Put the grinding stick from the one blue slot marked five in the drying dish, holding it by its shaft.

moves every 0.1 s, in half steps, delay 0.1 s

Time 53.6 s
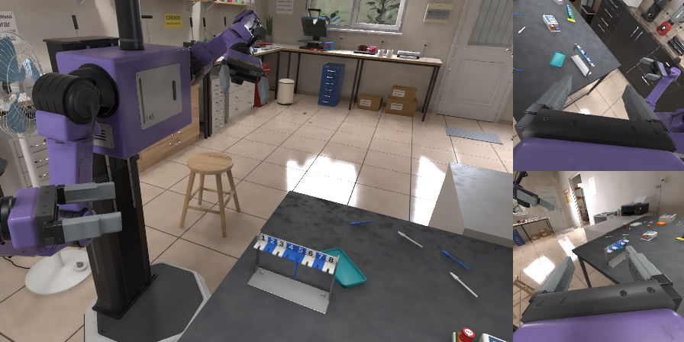C527 R446571357589507544544497410094e397616401 L495545443513550414408473470094e492511574

hold
B500500503
B500500512
B500500526
L501500502 B500500539
R503498503 L501500504 B500500550
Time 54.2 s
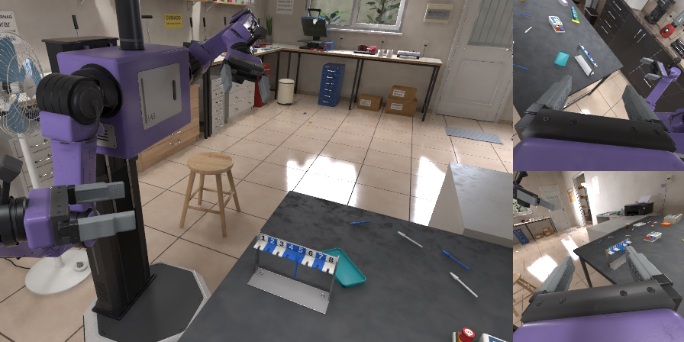C527 R452571359587507548549497413094e399616401 L496545447518550415410473466094e489511576

B500500559
R502500501 B500500567
B500500573
L501500502 B500500577
R501500502 B500500579
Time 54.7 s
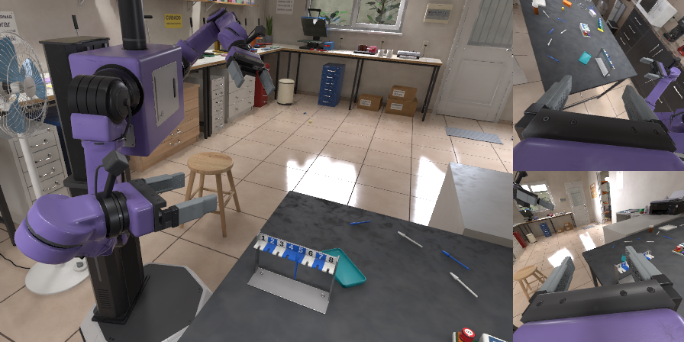C527 R479571373574507567568497426094e417616401 L502546469537550422420473446094e465511592

B500500579
B500500577
B500500572
B500500565
B500500557
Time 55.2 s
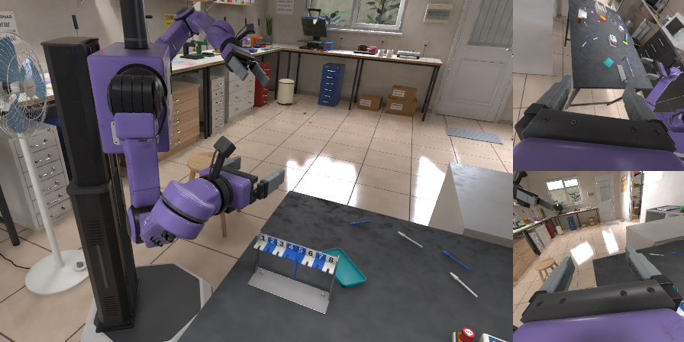C527 R506571398552507585585497448094e439616408 L501546497557550435438473426094e432511605

R499500498 L499500498 B500500547
B500500535
B500500523
R499500496
L501500496
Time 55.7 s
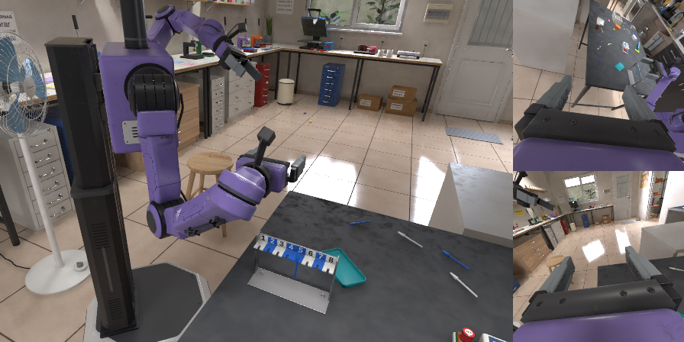C527 R516571412540507591592497460094e450616414 L498546509565550443449473418094e412511607

hold
R499500498
hold
hold
hold
R500502484495502503490e489494474
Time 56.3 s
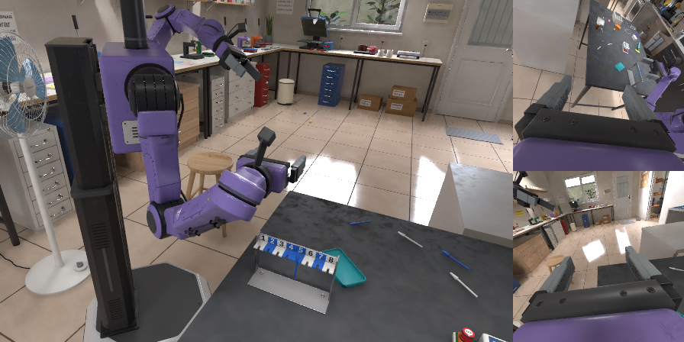C527 R516571412540507591592497460094e450616414 L498546509565550443449473418094e412511607

R499504465489502505479e480488447
R495508437480504510500
R493514413475504513490
R493522390471506514500
R493530375469506515490
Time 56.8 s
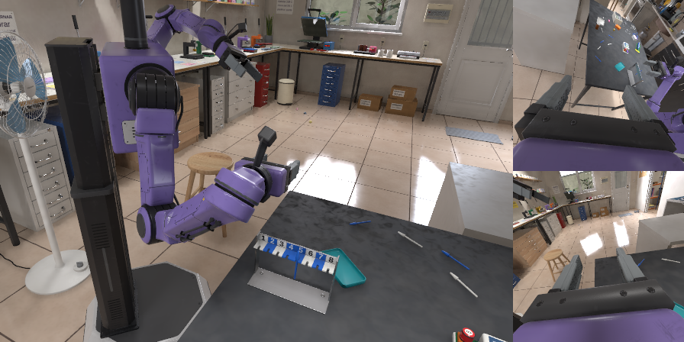C527 R515572403541517590591498459063e446613403 L498546509565550443449473418094e412511607

R493538367467506517500
R492546363467506517490
R493556365467508517500
R494566369467508517489
R498580376467508517500
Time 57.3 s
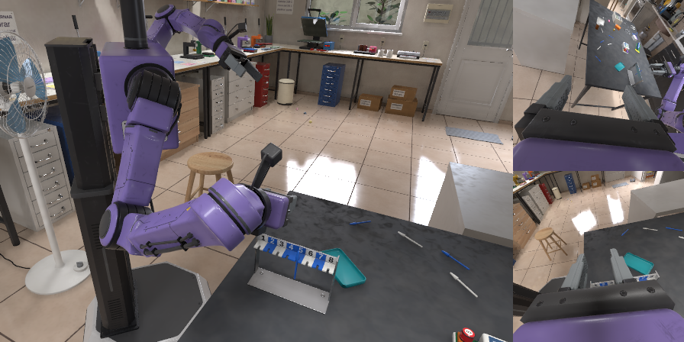C527 R514580377541540582589499455043e436600380 L498546509565550443449473418094e412511607

R503592389467508517490
R513604418468508519500
R519606449470506519500
R522590482473506516500
R519566503478504512500
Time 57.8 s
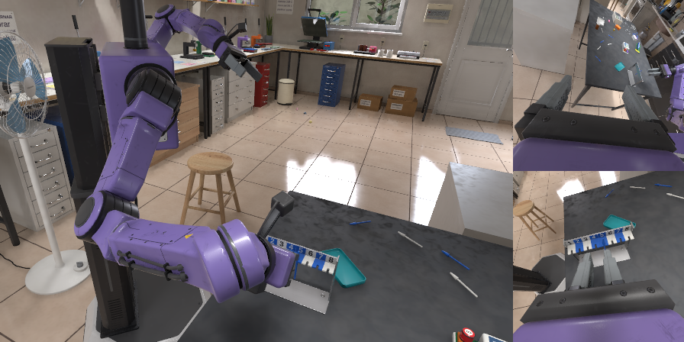C527 R515598356538562569587500451022e433590372 L498546509565550443449473418094e412511607

R513540511
R506520509493502504500
hold
R501502502
hold
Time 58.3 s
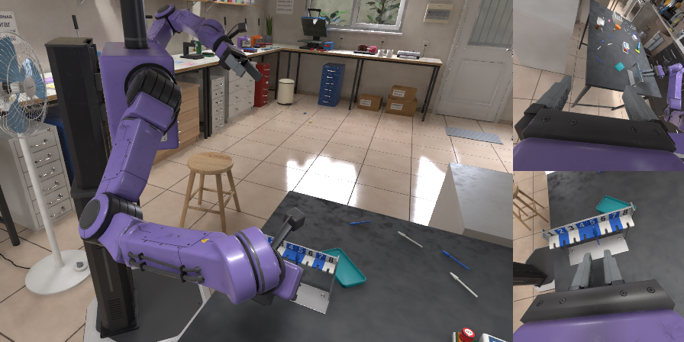C527 R517607357536570562586500449022e434592373 L498546509565550443449473418094e412511607

hold
hold
R508512512
R515526525
R523534537
R526532543
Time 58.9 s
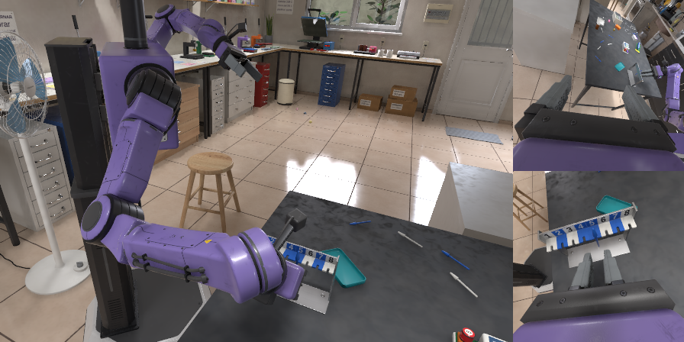C527 R519610359536570562586500449022e434593374 L498546509565550443449473418094e412511607

R523522539
R517514531
R509506518
hold
hold
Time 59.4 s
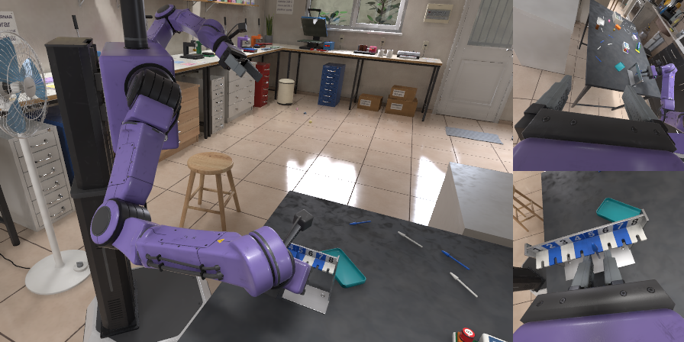C527 R523614366536570561586500449022e436597378 L498546509565550443449473418094e412511607

R501500502500500500478
R500500500
hold
hold
hold
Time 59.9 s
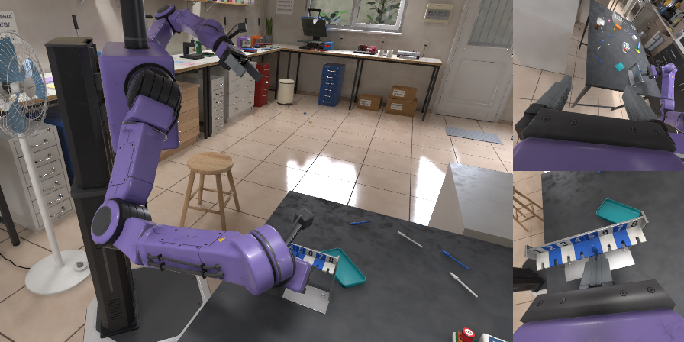C527 R523613366536570562586500449003e436597378 L498546509565550443449473418094e412511607

hold
R496500493
R491498484
R486496473498500499500
R485492467495500495500
R488486464487500489500
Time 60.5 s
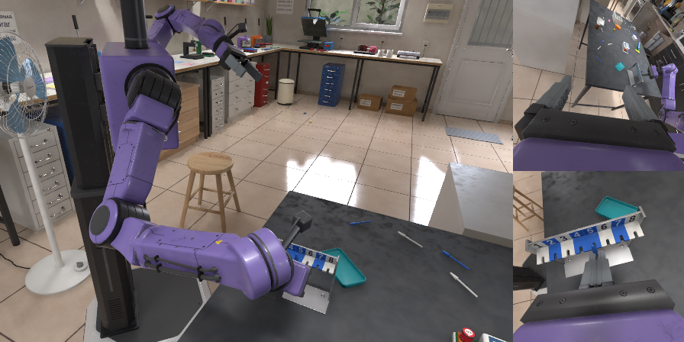C527 R522613363536570561586500449003e436597377 L498546509565550443449473418094e412511607

R492480463479500483500
R498472463471498479500
R503466466467496476500
R506458469463496477500
R510456475461496477500
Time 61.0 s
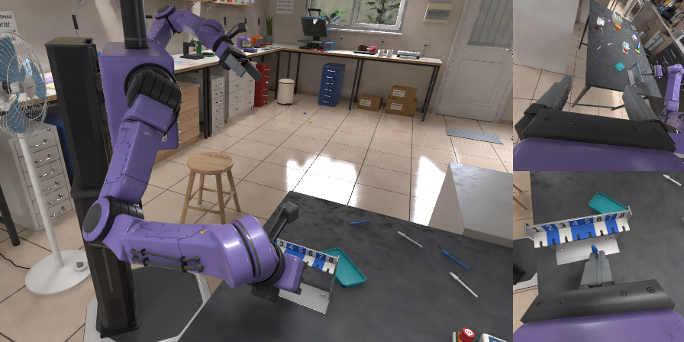C527 R521608356545574549586480452003e433596377 L498546509565550443449473418094e412511607

R514452482459496480500
R518452489460494482500
R521452494461494486500
R525452501461494488500
R527454509462492490500
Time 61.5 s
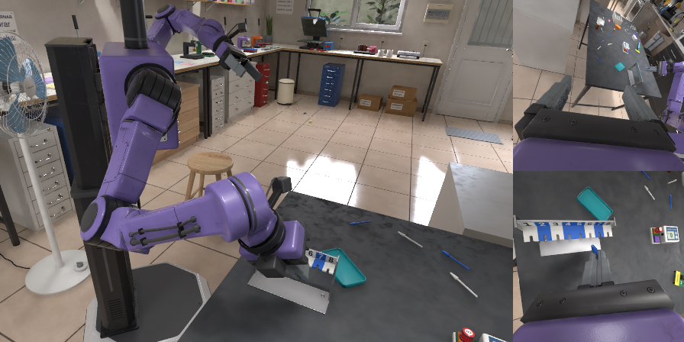C527 R524599353553579529583457464003e432595377 L498546509565550443449473418094e412511607

R531456516460492490500
R535462524461492492500
R536466527461492494500
R540472533462492496500
R541478537462492498500
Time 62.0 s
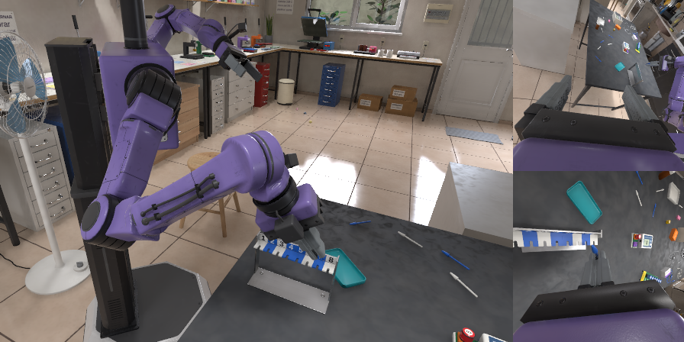C527 R531590356557582510582445483003e434593375 L498546509565550443449473418094e412511607

R542484540462490498500
R542490542463490500500
R542498542463490500500
R541504545463492502500
R541514543461492502500
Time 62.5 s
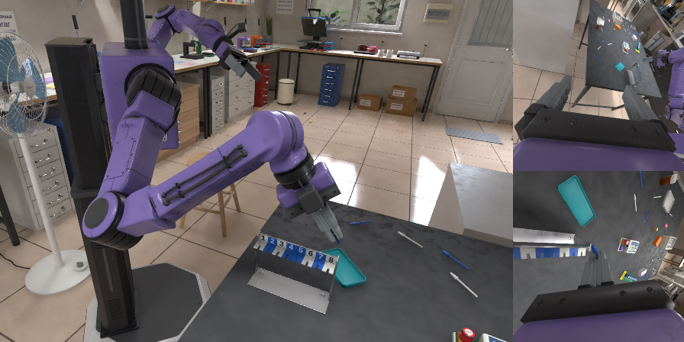C527 R539588365557582491582443503003e437589371 L498546509565550443449473418094e412511607

R538522542462492504500
R536532540460492507500
R533538539461492508500
R530546535459492509500
R527552532459494511500
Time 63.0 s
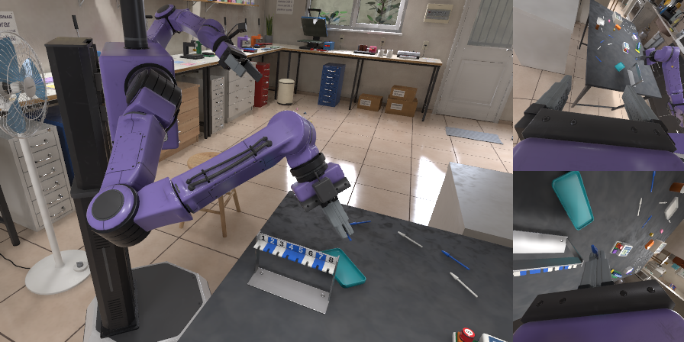C527 R547594373554579471584451523003e443583366 L498546509565550443449473418094e412511607

R525556531460494515500e552434471
R522556527461494517500e566412470
R519558524460496521500e584394473
R516558523461496523500e602382487
R515554517459498525500e617374504
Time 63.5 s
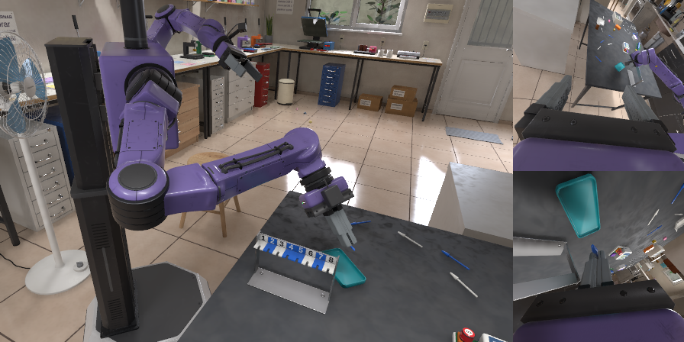C527 R552605378546574451588470538003e454569360 L498546509565550443449473418094e412511607

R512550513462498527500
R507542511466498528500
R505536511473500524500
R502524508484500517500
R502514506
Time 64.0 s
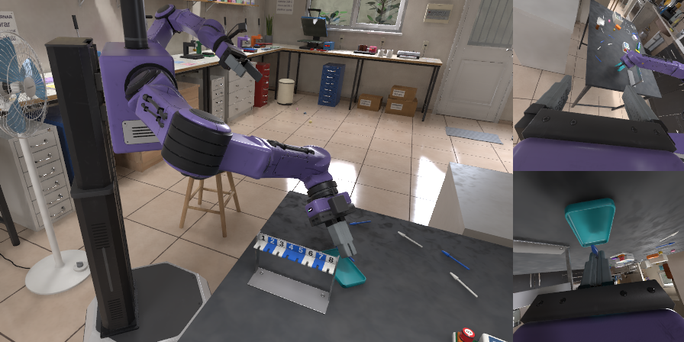C527 R554615381534567434590496543003e477546364 L498546509565550443449473418094e412511607

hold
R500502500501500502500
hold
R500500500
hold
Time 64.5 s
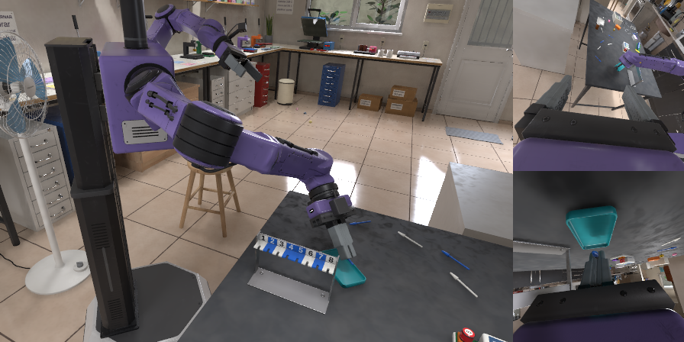C527 R554616381532567433590500543003e481543367 L498546509565550443449473418094e412511607

hold
R498514501498500499500
R498530501495500497500
R499538502493500498500
R501534502493500498500
R501526502
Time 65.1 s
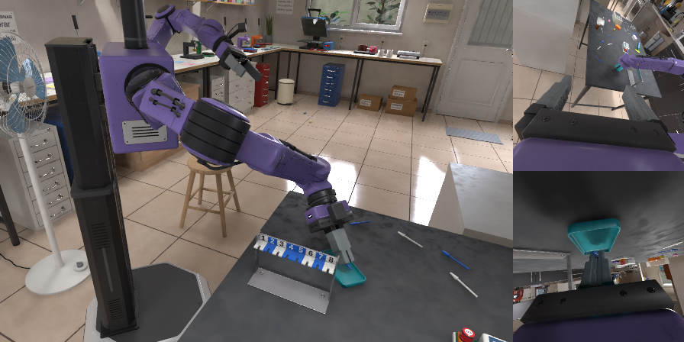C527 R554620381533564431590500543003e484543368 L498546509565550443449473418094e412511607

R500516500
hold
hold
R500502500
hold
hold
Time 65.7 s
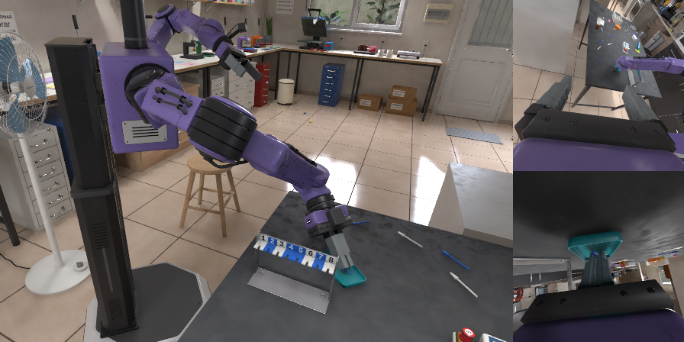C527 R554623381533563430590500543003e487542370 L498546509565550443449473418094e412511607

hold
R500500500500500500513
hold
hold
hold
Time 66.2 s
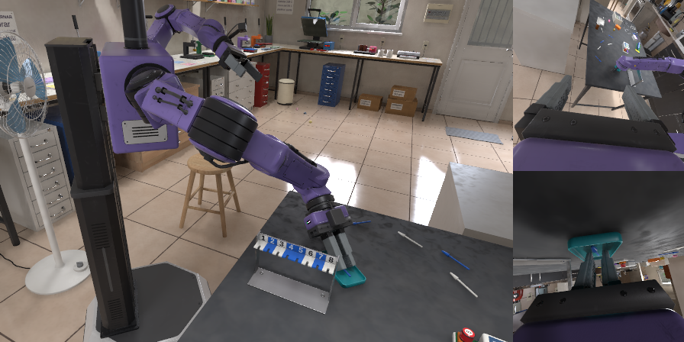C527 R554623381533563430590500543016e487542370 L498546509565550443449473418094e412511607

R498490501
R497474503
R495450512
R489424522
R485406535500500500522
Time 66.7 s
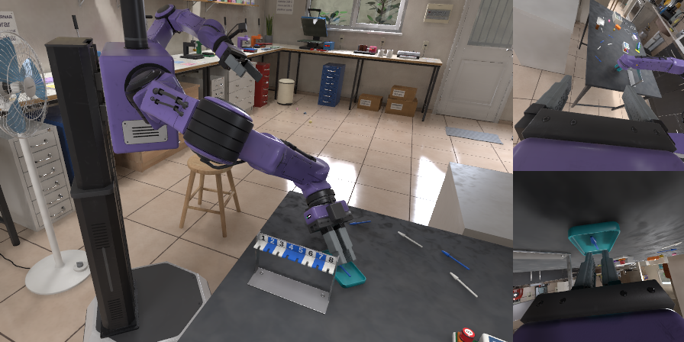C527 R554619382533563430590500543016e485542369 L498546509565550443449473418094e412511607

R477400546e479500485
R476408548498500501540e490498492
R477426544498500501522
R484450531
R491472519
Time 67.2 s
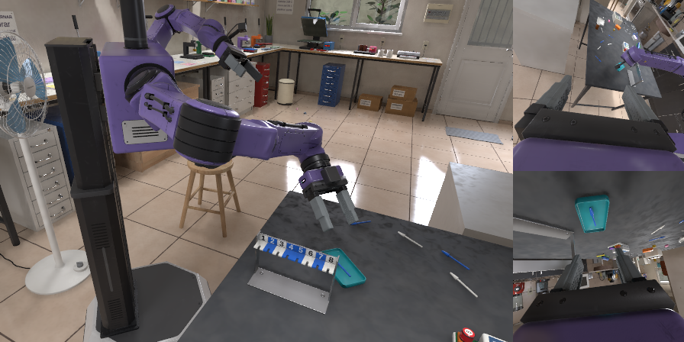C527 R550600391534563430590500543060e481542366 L498546509565550443449473418094e412511607

hold
hold
hold
hold
hold
